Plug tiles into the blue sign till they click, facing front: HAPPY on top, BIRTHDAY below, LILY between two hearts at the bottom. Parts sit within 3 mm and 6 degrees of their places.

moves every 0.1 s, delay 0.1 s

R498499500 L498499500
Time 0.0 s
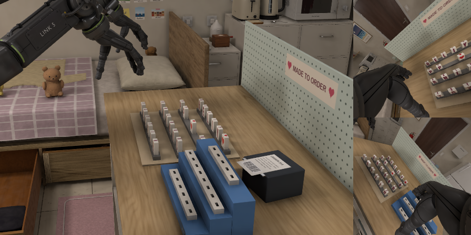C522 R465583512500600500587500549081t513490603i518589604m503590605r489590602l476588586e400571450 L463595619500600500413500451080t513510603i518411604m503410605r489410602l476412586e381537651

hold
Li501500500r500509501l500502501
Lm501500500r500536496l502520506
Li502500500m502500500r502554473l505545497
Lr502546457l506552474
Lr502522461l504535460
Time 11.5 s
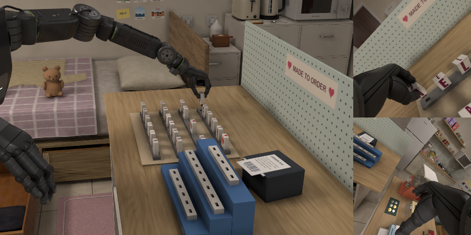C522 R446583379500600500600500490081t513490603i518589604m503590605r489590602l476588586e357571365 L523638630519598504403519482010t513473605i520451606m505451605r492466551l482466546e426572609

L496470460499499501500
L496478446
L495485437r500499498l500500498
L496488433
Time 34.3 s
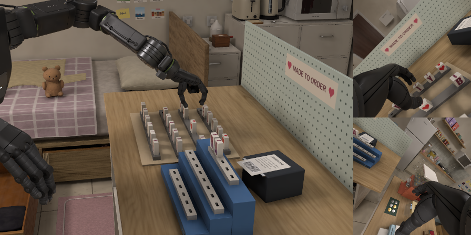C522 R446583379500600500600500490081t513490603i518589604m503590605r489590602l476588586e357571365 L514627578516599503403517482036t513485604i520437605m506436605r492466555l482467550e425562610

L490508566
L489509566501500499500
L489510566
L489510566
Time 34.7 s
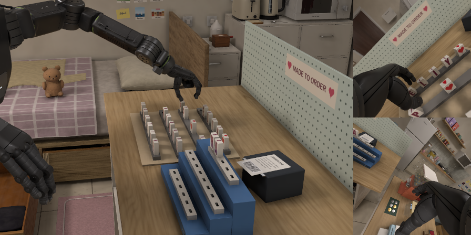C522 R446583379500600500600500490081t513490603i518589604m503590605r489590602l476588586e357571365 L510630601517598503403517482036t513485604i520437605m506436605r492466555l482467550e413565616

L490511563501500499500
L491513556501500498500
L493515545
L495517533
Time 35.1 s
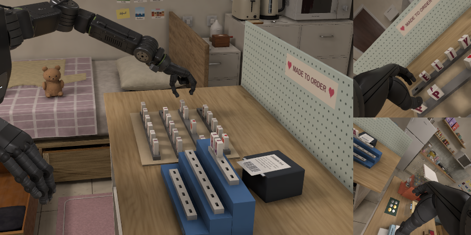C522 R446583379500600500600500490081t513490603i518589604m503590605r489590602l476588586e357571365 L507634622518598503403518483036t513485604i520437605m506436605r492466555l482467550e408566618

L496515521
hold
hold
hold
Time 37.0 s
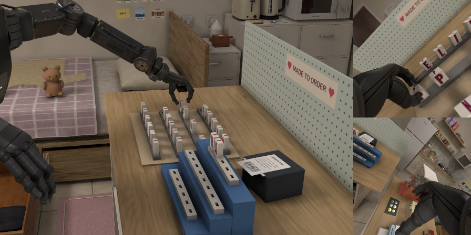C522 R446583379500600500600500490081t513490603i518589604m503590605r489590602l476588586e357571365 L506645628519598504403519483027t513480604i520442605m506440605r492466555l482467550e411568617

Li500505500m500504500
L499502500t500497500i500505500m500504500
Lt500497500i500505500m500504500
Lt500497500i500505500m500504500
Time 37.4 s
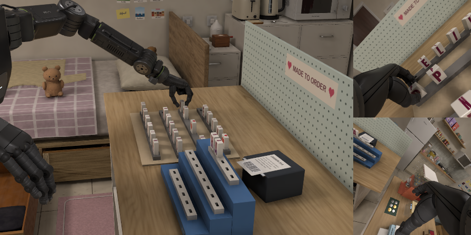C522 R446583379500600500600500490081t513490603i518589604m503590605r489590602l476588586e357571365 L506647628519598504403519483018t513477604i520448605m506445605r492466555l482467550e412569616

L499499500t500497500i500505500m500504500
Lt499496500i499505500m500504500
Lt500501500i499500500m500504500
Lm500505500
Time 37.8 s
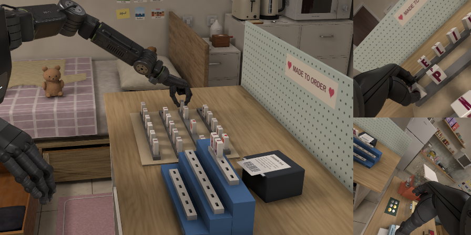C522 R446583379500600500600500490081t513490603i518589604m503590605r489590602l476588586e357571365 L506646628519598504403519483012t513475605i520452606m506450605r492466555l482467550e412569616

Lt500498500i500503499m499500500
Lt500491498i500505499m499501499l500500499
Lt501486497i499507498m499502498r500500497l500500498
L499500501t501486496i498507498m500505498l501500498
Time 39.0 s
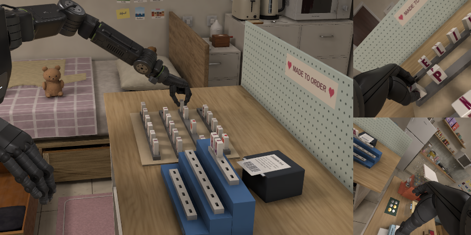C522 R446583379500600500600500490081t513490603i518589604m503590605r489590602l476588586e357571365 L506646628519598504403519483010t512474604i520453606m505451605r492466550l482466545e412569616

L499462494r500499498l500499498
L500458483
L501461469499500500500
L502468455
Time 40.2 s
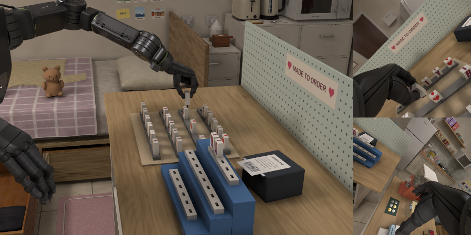C522 R446583379500600500600500490081t513490603i518589604m503590605r489590602l476588586e357571365 L510622581518598503403518481009t512474604i520453606m505451605r492464547l482465543e415565615

L503488429e542492475
L504488430500500501500e545491469
L504489430e545490465
L505490430
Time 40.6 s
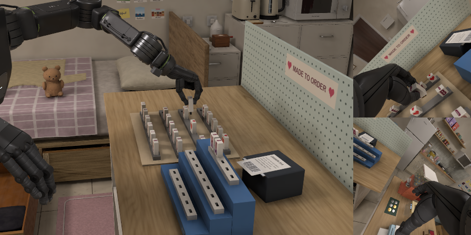C522 R446583379500600500600500490081t513490603i518589604m503590605r489590602l476588586e357571365 L512618557517598503403517481009t512474604i520453606m505451605r492464547l482465543e429562607

L506491429
L507493429
L508496429499500500500e540494446
L509497429e537485439
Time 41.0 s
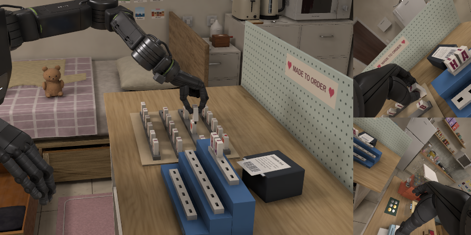C522 R446583379500600500600500490081t513490603i518589604m503590605r489590602l476588586e357571365 L514616533516599504403517481009t512474604i520453606m505451605r492464547l482465543e444559593

L509498430499499500500e533480433
L511498431e528484430
L512499433500500500500t503488497i498508497m499505497e522488430
L515501439e516493433
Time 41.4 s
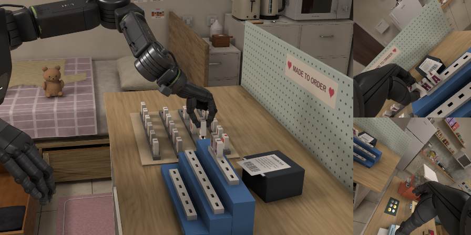C522 R446583379500600500600500490081t513490603i518589604m503590605r489590602l476588586e357571365 L519615508516599503403516480009t512474604i520453606m505451605r492464547l482465543e456554572

L519504450e511501442
L522506466499500500500e507508456
L522507483
L517507495
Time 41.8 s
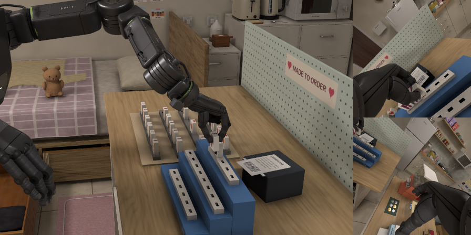C522 R446583379500600500600500490081t513490603i518589604m503590605r489590602l476588586e357571365 L525617491515599503403515480010t513475605i520453606m505452604r492464547l482465543e461553551

L510504501
hold
Lt501487496m500503499
hold
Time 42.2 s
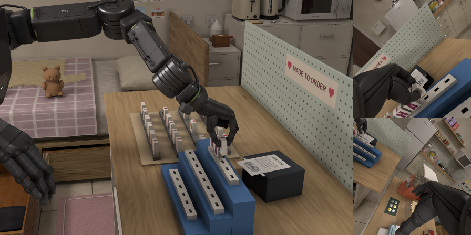C522 R446583379500600500600500490081t513490603i518589604m503590605r489590602l476588586e357571365 L529619491515599503403515480010t513475605i520453606m505452604r492464547l482465543e462556548

hold
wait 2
L499499502
L499499503
hold
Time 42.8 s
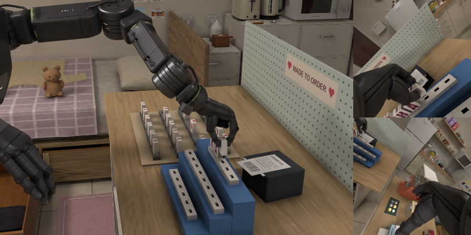C522 R446583379500600500600500490081t513490603i518589604m503590605r489590602l476588586e357571365 L529619491515599503403516480010t513474605i520453606m505451605r492464547l482465543e462556548

hold
hold
hold
L500502500500497503500
L501504500500495506500
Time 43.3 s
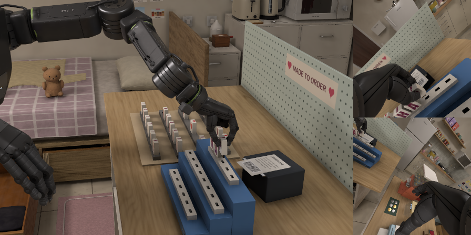C522 R446583379500600500600500490081t513490603i518589604m503590605r489590602l476588586e357571365 L529619491515599503403516480010t513474605i520453606m505451605r492464547l482465543e462556548

L501506499500495506500
L500505500
L499505501
L499504502
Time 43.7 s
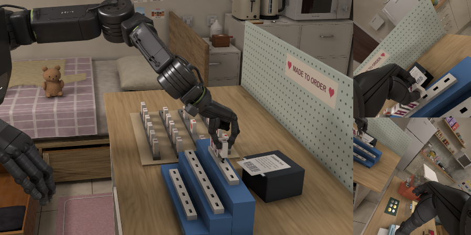C522 R446583379500600500600500490081t513490603i518589604m503590605r489590602l476588586e357571365 L530620491509600503404510475010t513474605i520453606m505451605r492464547l482465543e462557545

L499504502
L499503501t500488496i498509497
L499503501
L499503501
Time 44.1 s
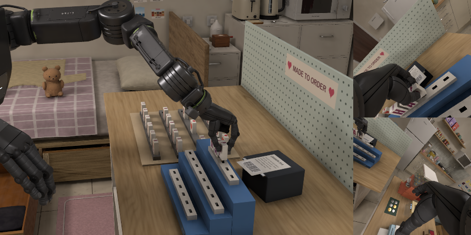C522 R446583379500600500600500490081t513490603i518589604m503590605r489590602l476588586e357571365 L529622491509600504404510475010t512474605i520453606m505451605r492464547l482465543e462558545

hold
hold
hold
L499503501t503482494i498510496m500506498r500500501
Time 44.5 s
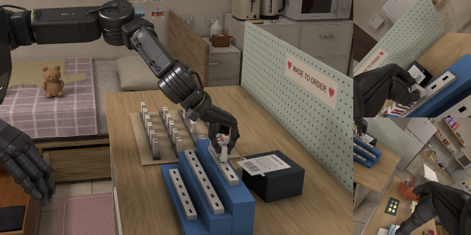C522 R446583379500600500600500490081t513490603i518589604m503590605r489590602l476588586e357571365 L530623491509600504404510475010t511475604i519454606m505451605r492464547l482465543e462559545

L499507501t505467484i497518491m500513493l500500501
L499511501t508455469i495526484m499521487
L498513501t509454467i495527483m498521486
L498515501t509454467i495528483m496521487l500500499
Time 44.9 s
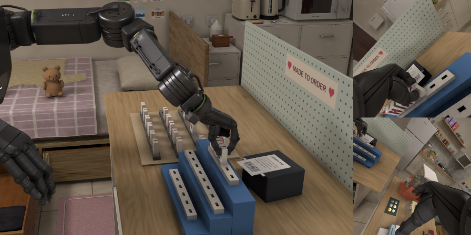C522 R446583379500600500600500490081t513490603i518589604m503590605r489590602l476588586e357571365 L530625491510599503404510475007t511473604i519454605m506452604r492464548l482465544e462560544

L499518502m498522486r499500499
L500518502i494527484m498524485
L500516502
L500509502
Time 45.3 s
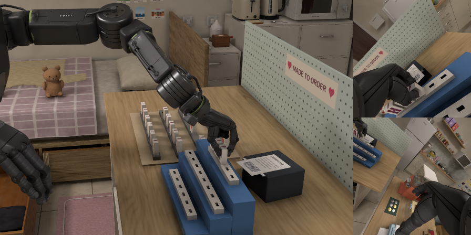C522 R445583379500600500600500490081t513490603i518589604m503590605r489590602l476588586e357571365 L529625491511599503404511475007t511472603i520453606m505451604r491464547l481465543e462561544

L500503502e500498499
L500499502e499495501
L499496502e500494499
L499496502
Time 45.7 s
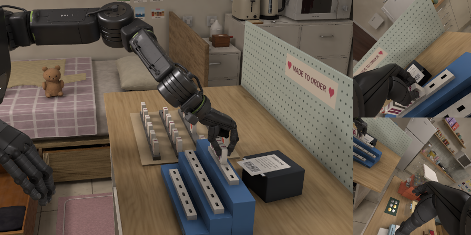C522 R446583379500600500600500490081t513490603i518589604m503590605r489590602l476588586e357571365 L529625491509599503404510475007t511472604i520454606m505452605r491464547l481465543e462560544

L499496502
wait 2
L499498502t504472488i497514494m499513494
Lt499500500i500501500m500501500
L499499502t500501500i500499500m500499500
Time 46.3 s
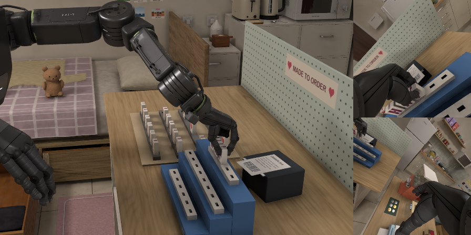C522 R446583379500600500600500490081t513490603i518589604m503590605r489590602l476588586e357571365 L529625491509600504404510475007t511473604i520454606m505452605r491464547l481465543e462559544

Lt500501500i500498500m500498500
Lt500500499i500498499m500498499
Lt500501499i500497499m500498499
Lt500506500i499491500m500492500r500500502l500500502
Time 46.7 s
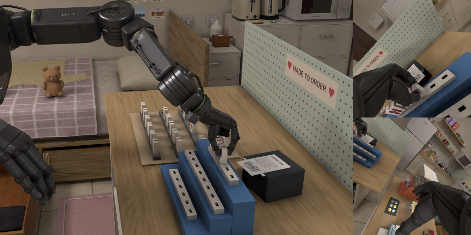C522 R446583379500600500600500490081t513490603i518589604m503590605r489590602l476588586e357571365 L530625491509600504404510475013t511476604i520451606m505450605r491464547l481465543e462559545

Lt501506500i500491500m500493500r500501503l500501503
Lt501503500r500502506l501501505
Lt501500500i500498500l501501504
L498499500r500500503l500500503
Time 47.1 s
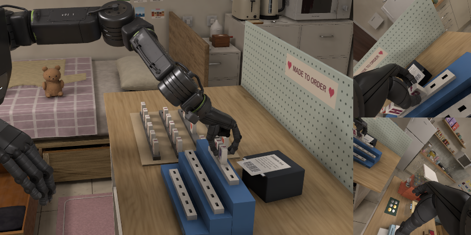C522 R446583379500600500600500490081t513490603i518589604m503590605r489590602l476588586e357571365 L530625491509600504404510475026t512481604i520443605m505443605r491465550l481466546e462559545

Lr500500502l500500501
Lt500499501l500500501
Lr500500502
L499500501l501500501
hold
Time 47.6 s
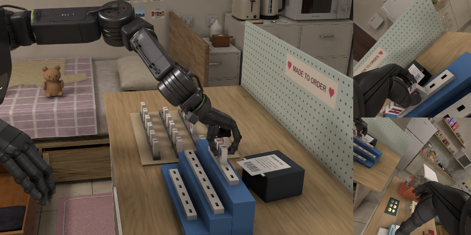C522 R446583379500600500600500490081t513490603i518589604m503590605r489590602l476588586e357571365 L529625491509600504404510475024t512480605i520443605m505442605r491466555l481467549e462559544

hold
L497489501t500505500i500495500m500495501
L494479503t500506500i500494500m500494501l500501501
L491474513m500495500
L487477525
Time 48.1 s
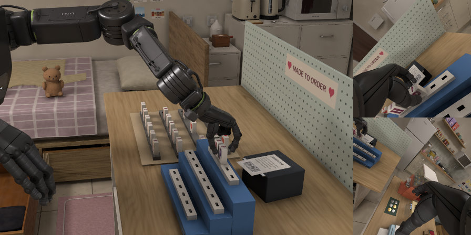C522 R446583379500600500600500490081t513490603i518589604m503590605r489590602l476588586e357571365 L529622491509600504404510475031t512483605i520439605m505439606r491466555l482467550e462558545

L484484542
L481491556500501499500e489486555
L480496565e484489562
L479499569500501499500e479491563
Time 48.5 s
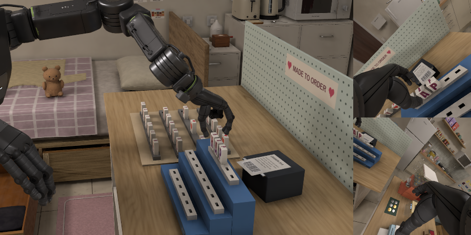C522 R446583379500600500600500490081t513490603i518589604m503590605r489590602l476588586e357571365 L524616502510599504404511476036t512485605i520437605m505436605r491466555l482468550e460553559

L478500570500501499500e475496562
L479501569e470498561
L481503570500501499500e467504558
L484506571e464506554
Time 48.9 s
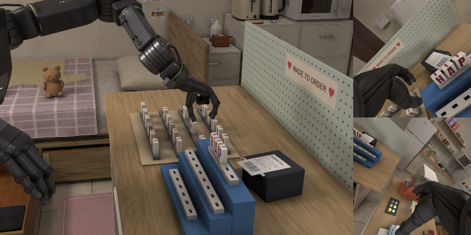C522 R446583379500600500600500490081t513490603i518589604m503590605r489590602l476588586e357571365 L517615525512599503403513477036t512485605i520437605m505436605r491466555l482468550e451550581

L487509570500501499500e462510550
L490512570501501499500
L492514569501501499500e459520542
L494515569501501499500
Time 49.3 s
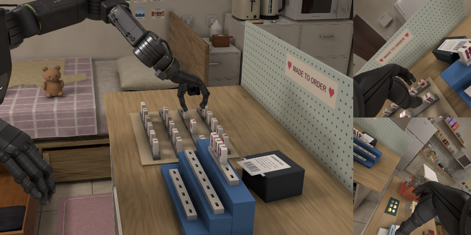C522 R446583379500600500600500490081t513490603i518589604m503590605r489590602l476588586e357571365 L513618549514599503403514478036t512485605i520437605m505436605r491466555l482468550e438553599

L495516569500501498500
L496516570500501498500
L496517570500501498500
L495517569
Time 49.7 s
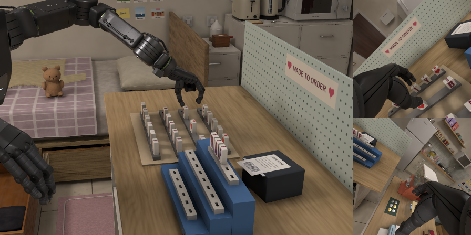C522 R446583379500600500600500490081t513490603i518589604m503590605r489590602l476588586e357572365 L511623573515599503403516480036t512485605i520437605m505436605r491466555l482468550e424560610

L495517568501501498500
L495517567501501498500
L495519562501501498500
L496520554
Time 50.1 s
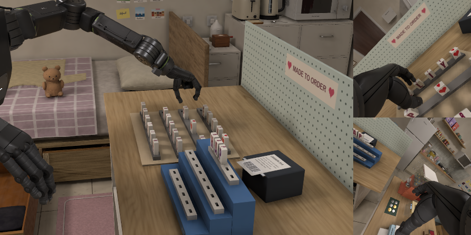C522 R446583379500600500600500490081t513490603i518589604m503590605r489590602l476588586e357572365 L510630596517599503403517481036t512485605i520437605m505436605r491466555l482468550e413565616

L497522541
L498521528500500499500
L498515515
hold
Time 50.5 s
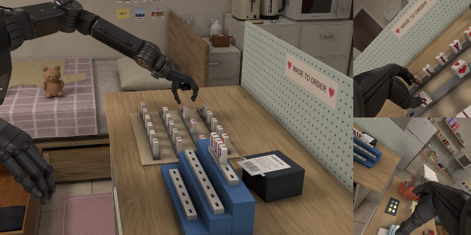C522 R446583379500600500600500490081t513490603i518589604m503590605r489590602l476588586e357572365 L509637612518598503403518482036t512485605i520437605m505436605r491466555l482468550e411567617

hold
hold
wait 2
L500499499
hold
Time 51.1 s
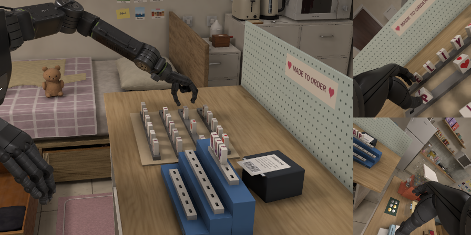C522 R446583379500600500600500490081t513490603i518589604m503590605r489590602l476588586e357572365 L509639613518598503403519482036t512485605i520437605m505436605r491466555l482468550e411567617

hold
hold
L499505500t500494500i500503500m500502500
L500512500t500492500i500505500m500505500
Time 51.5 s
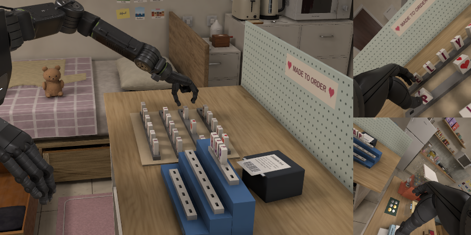C522 R446583379500600500600500490081t513490603i518589604m503590605r489590602l476588586e357572365 L509639613518598503403519482036t512485605i520437605m505436605r491466555l482468550e411567617

L500516500i500505500
L500517500t500494500i500505500m500505500
L499513500t500495500i500506500m500505500
L498509500t500495500i500506500m500505500
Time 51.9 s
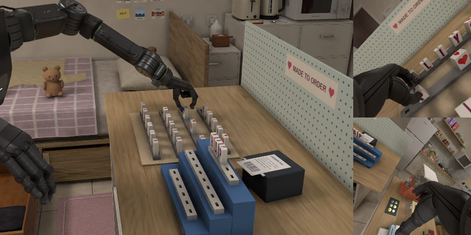C522 R446583379500600500600500490081t513490603i518589604m503590605r489590602l476588586e357572365 L509644613518598503403519482022t512477605i520443605m505442605r491466555l482468550e414568616

L498504500t500494500i500506500m500505500
L499502500t500494500i500506500m500505500
Li500506500m500505500
Lt500497499i500502499m500501500
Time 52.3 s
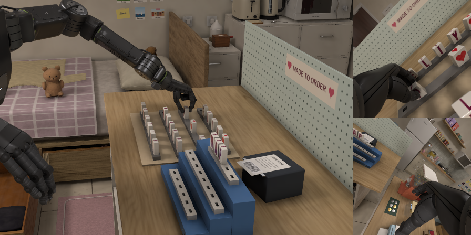C522 R446583379500600500600500490081t513490603i518589604m503590605r489590602l476588586e357572365 L509646613519598503403519482012t512473606i520449606m505448605r491466555l482468550e414569615

Lt501492497i499503498m500501499l501500499
Lt502486495i499504498m500502498r500500498l501500498
Lt502484495i499506498m500505498
Lt502486496i499507498r500500498l501500498
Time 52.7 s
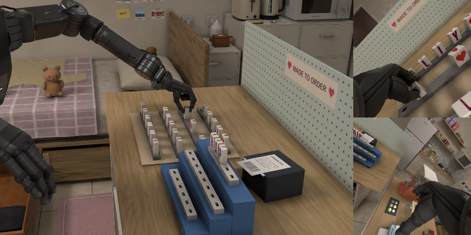C522 R446583379500600500600500490081t513490603i518589604m503590605r489590602l476588586e357572365 L509646613518598503403519482010t512471605i520448606m505447605r491466554l482468549e415569615

L499494500i499508498m500506498r500500498l501500498
L499486500t501487496r500500498
L499474498r500500498l500500498
L499463495
